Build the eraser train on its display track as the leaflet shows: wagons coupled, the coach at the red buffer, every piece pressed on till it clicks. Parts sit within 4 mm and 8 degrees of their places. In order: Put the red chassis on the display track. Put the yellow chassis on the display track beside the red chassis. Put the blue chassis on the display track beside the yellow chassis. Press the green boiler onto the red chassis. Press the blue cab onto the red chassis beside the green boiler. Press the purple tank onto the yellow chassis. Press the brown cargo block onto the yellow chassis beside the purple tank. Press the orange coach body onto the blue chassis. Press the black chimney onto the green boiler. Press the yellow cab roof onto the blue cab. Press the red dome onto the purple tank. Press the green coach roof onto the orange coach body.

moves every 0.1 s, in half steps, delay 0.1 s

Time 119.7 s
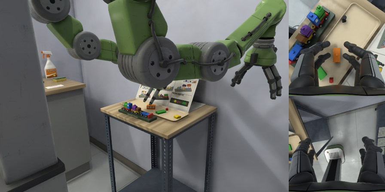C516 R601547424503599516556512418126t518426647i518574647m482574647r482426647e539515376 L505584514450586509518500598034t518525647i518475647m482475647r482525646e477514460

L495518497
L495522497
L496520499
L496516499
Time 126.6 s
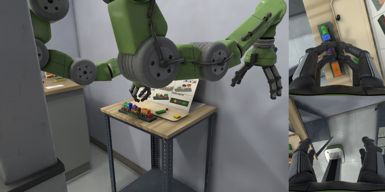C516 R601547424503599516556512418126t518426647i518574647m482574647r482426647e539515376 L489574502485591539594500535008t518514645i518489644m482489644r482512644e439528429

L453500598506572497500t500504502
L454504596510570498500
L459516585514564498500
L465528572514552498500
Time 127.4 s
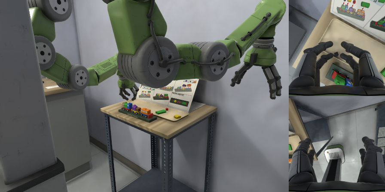C516 R601547424503599516556512418126t518426647i518574647m482574647r482426647e539515376 L478583529515587547595499470019t518518647i518482647m482483646r482517646e432533431

L500506498
L500504498500500500500
hold
hold
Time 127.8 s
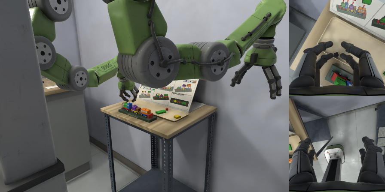C516 R601547424503599516556512418126t518426647i518574647m482574647r482426647e539515376 L478585529515587547595500470019t518518647i518482647m482483646r482517646e432533431

hold
L498498498
L498500498
L500508498
L500518498
L500522498
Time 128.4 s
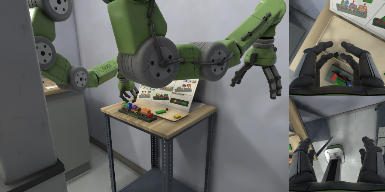C516 R601547424503599516556512418126t518426647i518574647m482574647r482426647e539515376 L478587528515587547595500470019t518518647i518482647m482483646r482517646e432534431

L498520500
L498514498
L498508498
L500504498500500502500
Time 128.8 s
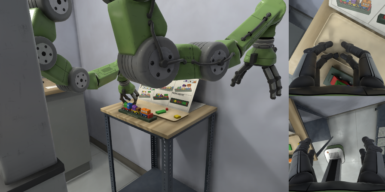C516 R601547424503599516556512418126t518426647i518574647m482574647r482426647e539515376 L478590529515587547595500470019t518518647i518482647m482483646r482517646e432535431

hold
L498500498500500500500
hold
Lr500491500
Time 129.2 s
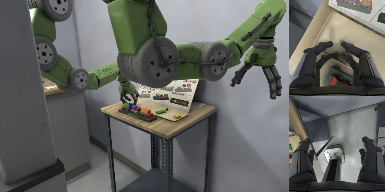C516 R601547424503599516556512418126t518426647i518574647m482574647r482426647e539515376 L478590529515587547595500470019t518518647i518482647m482483646r482517646e432535431

Lr500484493
Lm500511498r500484493
Lm500516493r500484492
Lr500485492
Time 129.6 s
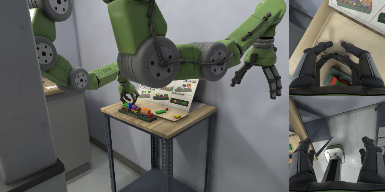C516 R601547424503599516556512418126t518426647i518574647m482574647r482426647e539515376 L478590529515587547595500470019t518518647i518482647m482484647r482507643e432535431

Lm500515493
hold
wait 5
L500500500
hold
